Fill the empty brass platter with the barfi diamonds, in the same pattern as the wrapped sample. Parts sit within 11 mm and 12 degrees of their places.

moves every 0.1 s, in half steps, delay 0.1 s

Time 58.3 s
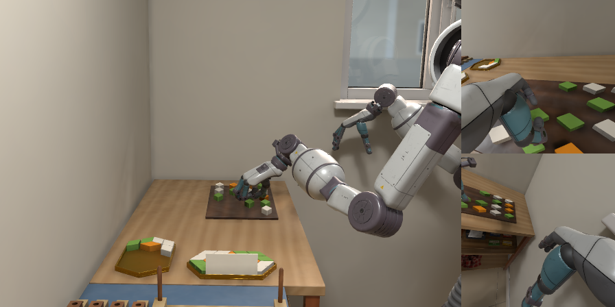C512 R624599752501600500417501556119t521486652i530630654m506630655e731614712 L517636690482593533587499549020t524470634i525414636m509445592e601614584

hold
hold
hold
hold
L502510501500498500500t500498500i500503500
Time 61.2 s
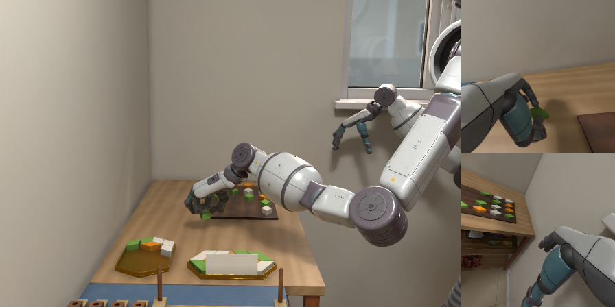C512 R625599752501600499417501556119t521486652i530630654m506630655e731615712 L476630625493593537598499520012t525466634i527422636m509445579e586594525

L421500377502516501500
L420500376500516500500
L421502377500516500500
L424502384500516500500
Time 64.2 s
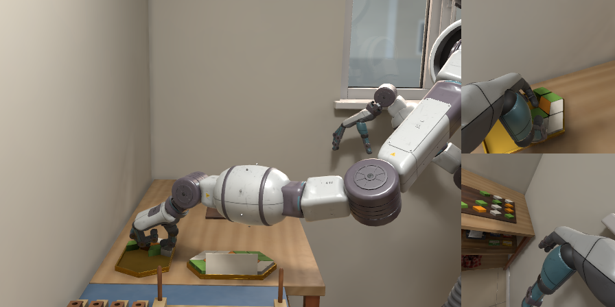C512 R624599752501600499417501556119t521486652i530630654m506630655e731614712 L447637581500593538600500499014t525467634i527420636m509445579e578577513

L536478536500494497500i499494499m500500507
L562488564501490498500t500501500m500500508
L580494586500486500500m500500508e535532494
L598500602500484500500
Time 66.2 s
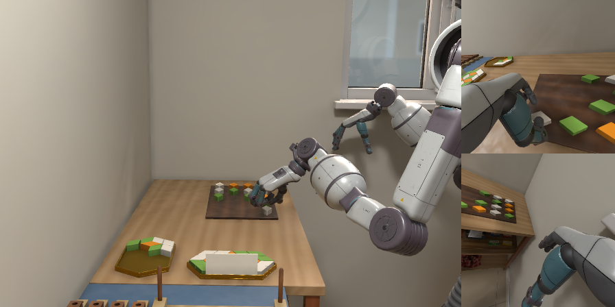C512 R625599752501600499417501556119t521486652i530630654m506630655e731614712 L531635670482593533587500548019t525469633i526414635m509445592e612619564

L502500501
hold
hold
hold
L500512500t500496500i500503500
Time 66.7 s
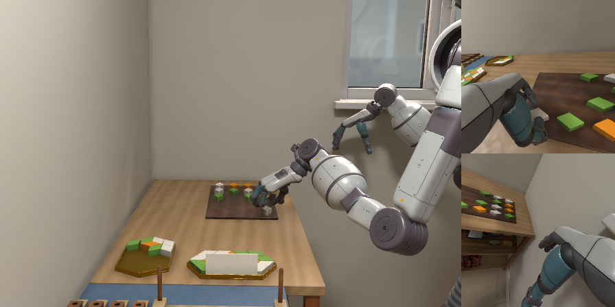C512 R625599752501600499417501556119t521486652i530630654m506630655e731614712 L532636670482592533587499549019t525469633i526414635m509445592e612619564

L500522500t499495500i500505500
L501520498i500505500
Li501505500
L500500500t500503500i500501500
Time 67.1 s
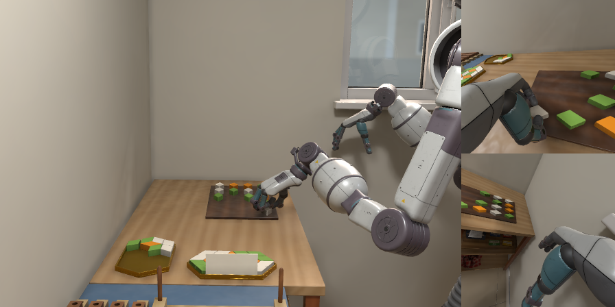C512 R624599752501600499417501556119t521486652i530630654m506630655e731614712 L532639670482592533587500549013t524466634i526419635m509445592e613620564

Lt501500499i501502499m500500499
Lt501497498i501503498m500501496
Lt500498499i500502499
L500496500t500496499i500504499m500500496
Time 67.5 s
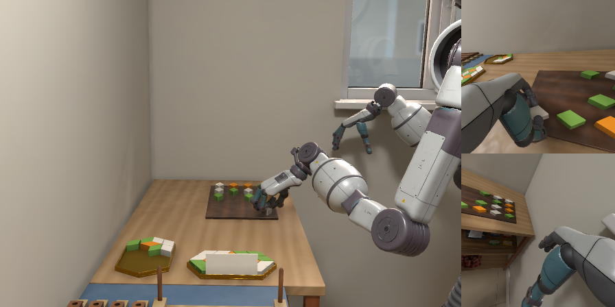C512 R624599752501600499417501556119t521486652i530630654m506630655e731614712 L532639670482592533587499549013t524466633i526420635m509446589e613620564

L500480500i500505499m500500496
L497464498t500495498i501506498m500500496
L484458485500498500500t500497499i501504499m500500496
L465466467498494499500m500500496e476490489
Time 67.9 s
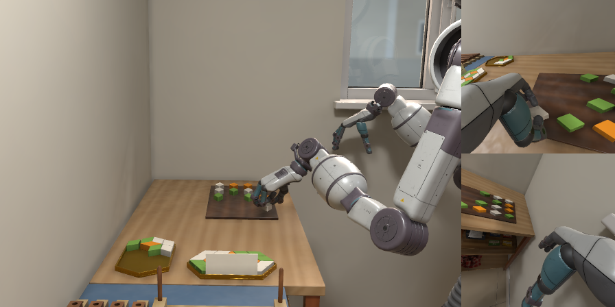C512 R625599752501600499417501556119t521486652i530630654m506630655e731614712 L531633669482592534587499549013t524466634i526420635m509446584e612619564

L441480443498490499500m500499497e471486475
L420494424500488500500e473484463
L408500410500486500500e475484457
L403500403500484500500e474482459
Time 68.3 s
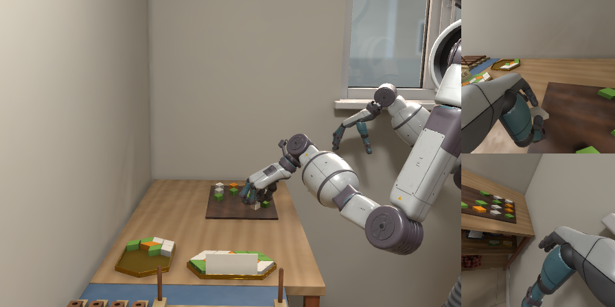C512 R624599752501600499417501556119t521486652i530630654m506630655e731614712 L516631655480593532583499556013t524466634i526420636m509445581e606616558

L399498402500482500500t500496498i500505498m500500499e471480462
L399500402500482500500t500497498i500504498m500500498e470478464
L398500400500482500500t500496498e468478467
L398500400499482502500t500495498i501506498e469478471
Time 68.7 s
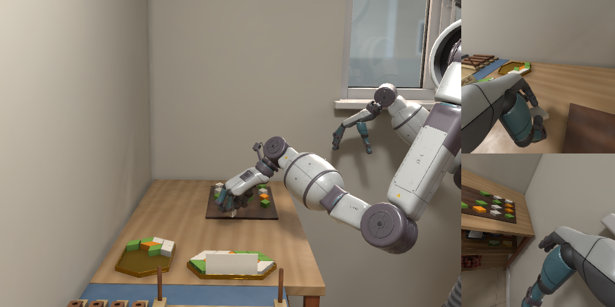C512 R625599752501600499417501556119t521486652i530630654m506630655e731614712 L495631635476593529575498566013t524466634i526420636m509445580e600612550

L397500401499482502500t500494498i501507497m500499499e467476474
L397498401499484502500e466474478
L399500402500484500500t501493497i502508496e464472482
L400500401500482500500t501492497e463472486
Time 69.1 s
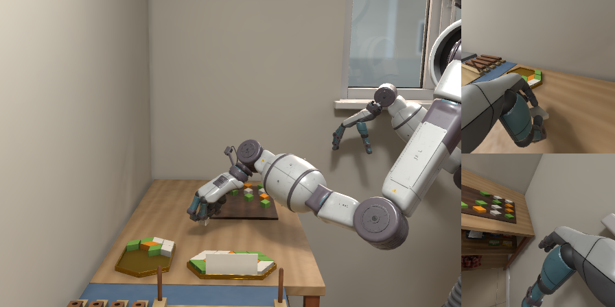C512 R624599752501600499417501556119t521486652i530630654m506630655e731614712 L474631614473593526567498574014t524466634i526420636m509444579e592606546

L399498402499482502500e459470491
L399500402499482502500e457468494
L400500404499484502500e456464498
L405500407499484502500e455464503
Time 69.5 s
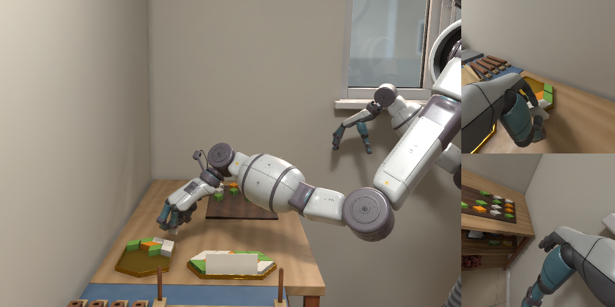C512 R624599752501600499417501556119t521486652i530630654m506630655e731614712 L453631594471593523558498582014t524466634i527420635m509444579e583600545

L419506421499486502500e461468505
L439518439499488502500
L462516465
L481510482
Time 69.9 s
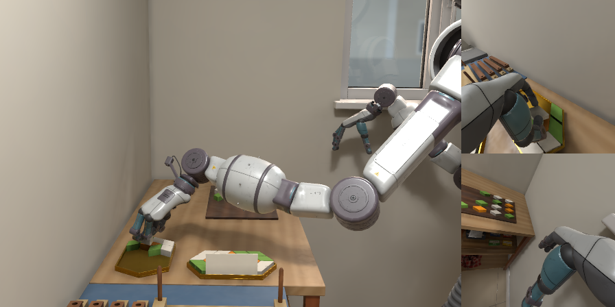C512 R624599752501600500417501556119t521486652i530630654m506630655e731614712 L439633580469593521551498586014t524466634i527420635m509444579e576594546

L494504495499498502500
Lt500495498i500506498
Lt500497498i500504498
Lm500500501
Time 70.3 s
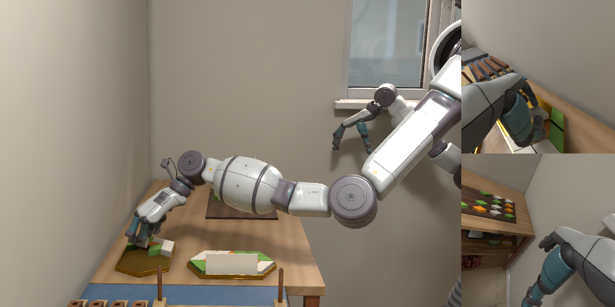C512 R625599752501600499417501556119t521486652i530630654m506630655e731614712 L438633580468593520550498586014t524466634i526420636m509444579e576594547

Lm500501501
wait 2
L500506500
L500514500
L500522500
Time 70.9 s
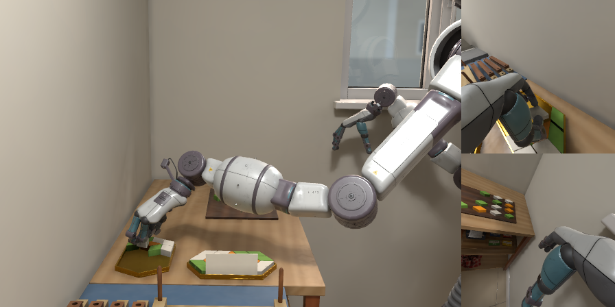C512 R625599752501600499417501556119t521486652i530630654m506630655e731614712 L438634580468593520550499586013t524466634i526420635m509445580e576594547

L500524500
L502518501
L504510501
L504504501
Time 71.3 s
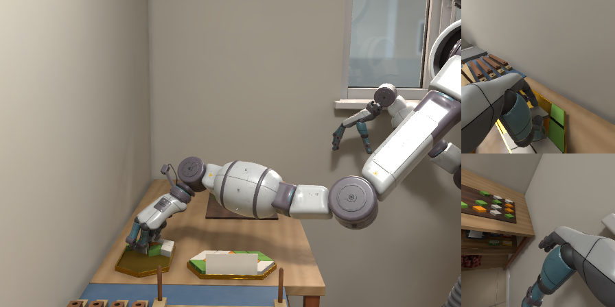C512 R624599752501600499417501556119t521486652i530630654m506630655e731614712 L439638580468593520550499586013t524466634i526420635m509445580e577595548

hold
hold
hold
L499502502t500499499i500502499
Lt500500501i500501500
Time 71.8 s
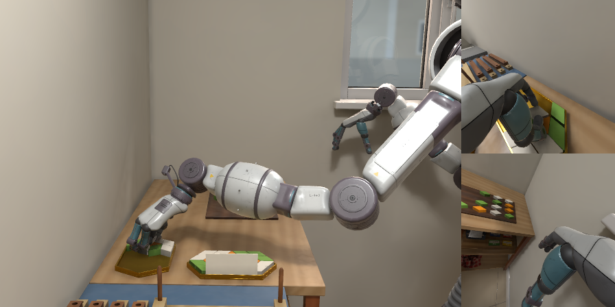C512 R625599752501600499417501556119t521486652i530630654m506630655e731614712 L439639580468593520550499586013t524466633i526420635m509445580e577595548

Lt500501500i500499500
L500498500
L500486500t500502500i500498500
L502474504t500502500i500498500
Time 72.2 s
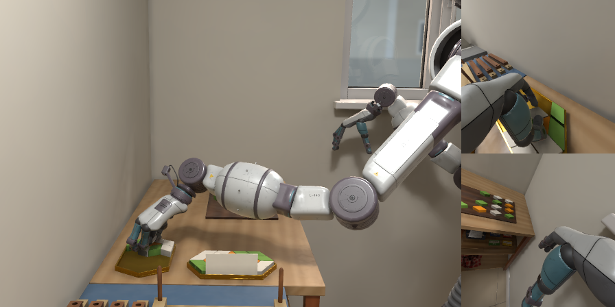C512 R625599752501600499417501556119t521486652i530630654m506630655e731614712 L439639580468593520550499586014t524466633i526419635m509445580e577595547

L514470518500502500500t500503500i499496500m500501506
L531476535500506500500m500501509
L553486562500510500500m500501509e526520493
L571494581500512500500m500500507e532526498
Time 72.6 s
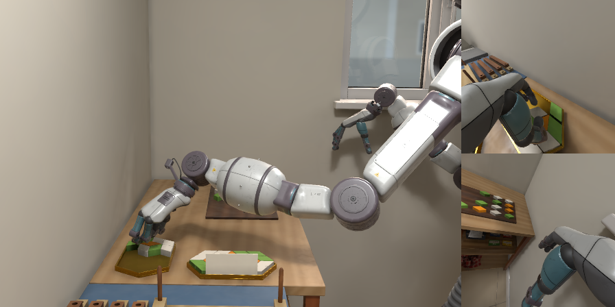C512 R624599752501600499417501556119t521486652i530630654m506630655e731614712 L443633585468593521553499585018t524469633i525415636m509446587e580597547

L583502598500514500500e538532507
L588502605500514500500e540534514
L590502609501516498500e538532517
L591500610501516498500e535530523
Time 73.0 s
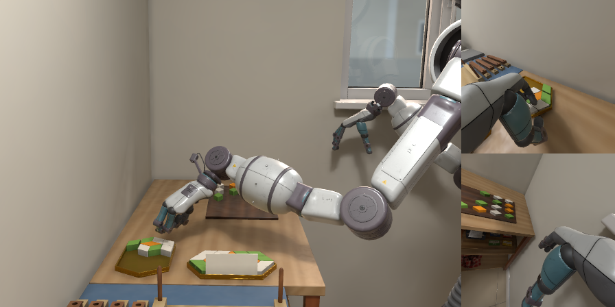C512 R625599752501600499417501556119t521486652i530630654m506630655e731614712 L460633605470592523560499580019t524469633i525415636m509446592e588604548

L593500609501516498500m500500501e533528526
L594502610501516498500e532528530
L591502610500516500500e530526534
L591502610500516500500e529524538
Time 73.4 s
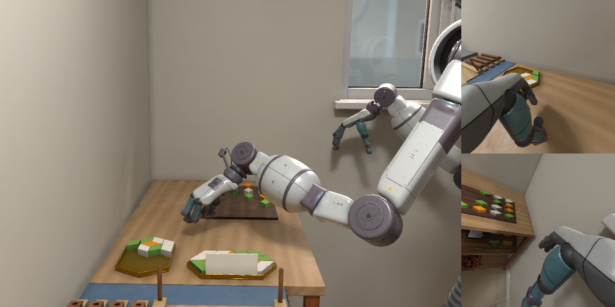C512 R625599752501600499417501556119t521486652i530630654m506630655e731614712 L479633627473592527569499573019t524469633i525415636m509446593e595610554

L591500610501516498500e526520541
L591500607501516498500e527520544
L593500609501516498500e524518547
L593504609498514499500e524518550
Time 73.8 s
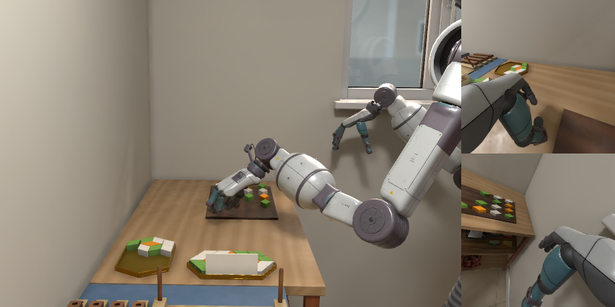C512 R624599752501600500417501556119t521486652i530630654m506630655e731614712 L498633650476592530576499565019t524469633i525415636m509446593e600614563

L590498609500514500500e523514554
L590500609501516498500e525514555
L589500606501516498500e525512555
L586504601500514500500e524510557
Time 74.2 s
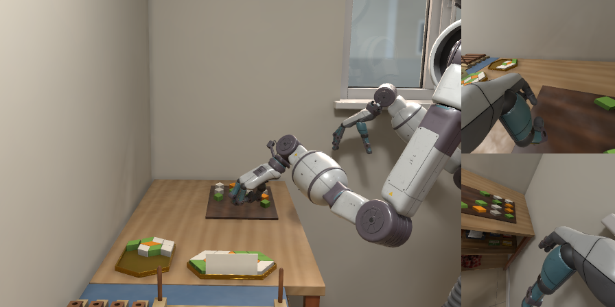C512 R624599752501600500417501556119t521486652i530630654m506630655e731614712 L517633672479592532583499556019t524469633i525415636m509446593e605617574

L572508587500512500500e521506547
L556516567501510498500e503500528
L533516542501508498500e487494507
L516512518e481492495
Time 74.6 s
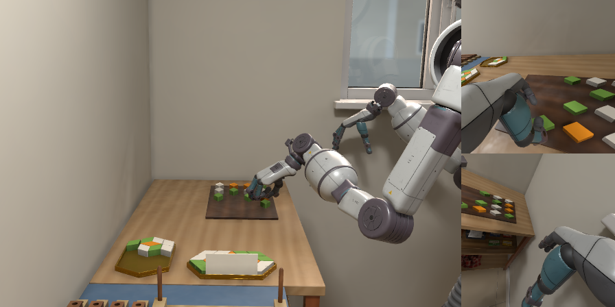C512 R625599752501600499417501556119t521486652i530630654m506630655e731614712 L531635688481592533587499550019t524469633i525415636m509446593e607617581

L503504505e487494494
hold
hold
hold
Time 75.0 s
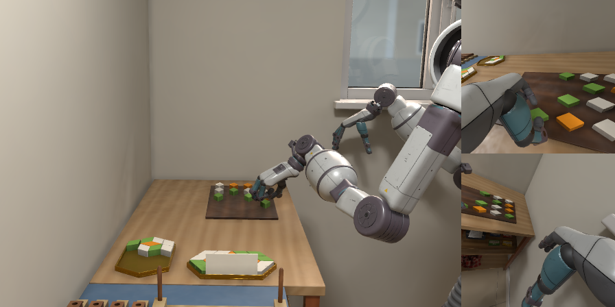C512 R624599752501600499417501556119t521486652i530630654m506630655e731614712 L532636690482592534587499549019t524469633i525415636m509446593e605616580

L500500500
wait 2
L500510500t500497500i501504500
L500520500t500495500i501505500
L500518500i501505500
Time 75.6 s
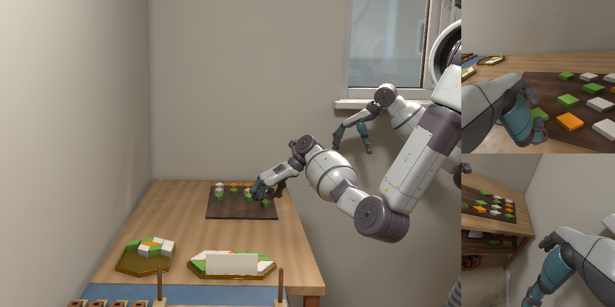C512 R624599752501600499417501556119t521486652i530630654m506630655e731614712 L532637690482592534587499549017t524468633i526417636m509446593e605616580

Lt500497500i501505500
Lt500502500i500501500
Lt500499499i500503498m500500498
Lt500496498i500505497m500501496
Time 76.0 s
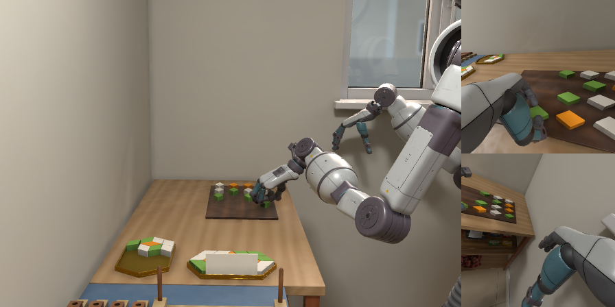C512 R624599752501600499417501556119t521486652i530630654m506630655e731614712 L532638690482592534587499549013t524467634i526420636m509446593e606617580

Lt501494498i501507497
L500498500m500500496
L500482500t500492497i501509497m500500496
L497464498t500492497m500500496
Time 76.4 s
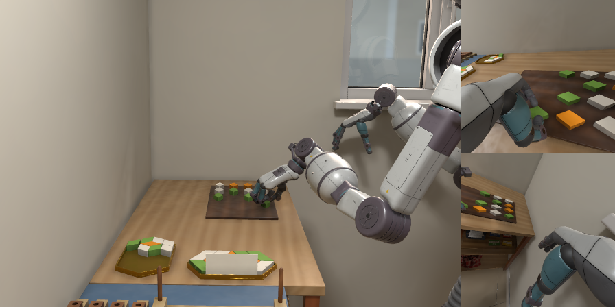C512 R625599752501600499417501556119t521486652i530630654m506630655e731614712 L532638690482592534587499549012t525466634i526421635m509446588e606617580

L485456483500502500500m500500496
L467466464500504500500m500500496e472488468
L441482436500508500500e464484436
L422492415500512500500m500500497e463480415
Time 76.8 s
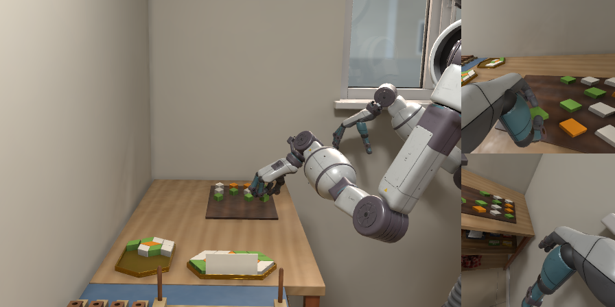C512 R625599752501600499417501556119t521486652i530630654m506630655e731614712 L528631685483592534588499547012t524466634i526422635m509446583e601614574

L407500399500514500500e464476400
L402498392500514500500m500499498e465470396
L399500390500516500500e466466394
L399500390500516500500m500498499e468460398
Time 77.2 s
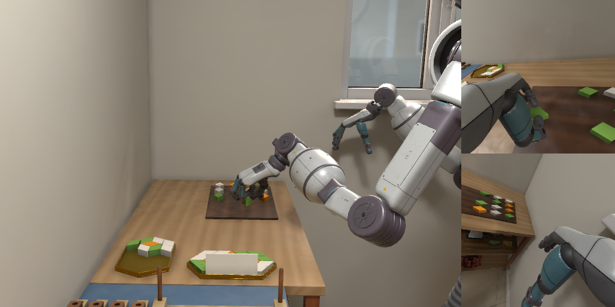C512 R624599752500600499417501556119t521486652i530630654m506630655e731614712 L506630662487593535593499537012t524466634i526422636m509446580e593609554

L399502390500514500500e470456402
L397498388502514501500e471452408
L398500387502514501500e471450414
L398502387500514500500e474448421
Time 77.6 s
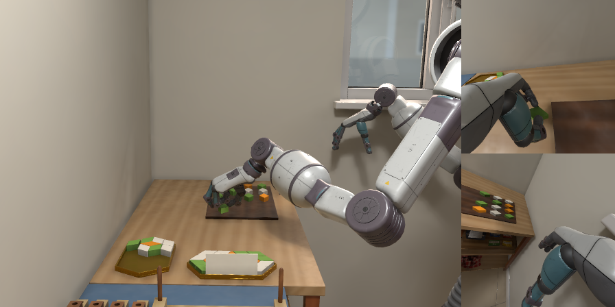C512 R624599752501600499417501556119t521486652i530630654m506630655e731614712 L488630643490593536596499528013t524466634i526422636m509444579e587599536

L399500390502514501500e473446431
L399500390502516501500
L398502387500516500500
L397500388500514500500
